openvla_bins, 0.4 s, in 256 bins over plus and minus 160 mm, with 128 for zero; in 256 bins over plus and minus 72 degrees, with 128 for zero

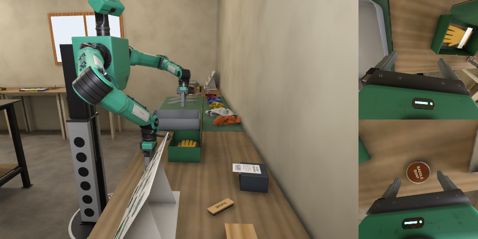R -136 210 1146, 2 96 27, -12 27 -95, 97. L 29 -95 1612, -1 100 3, -11 3 -99, 110. Base. Camera 569, -2 -96 -28

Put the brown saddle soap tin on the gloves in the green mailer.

129 153 135 128 128 128 224 128 128 128 128 128 128 255 128 128 128
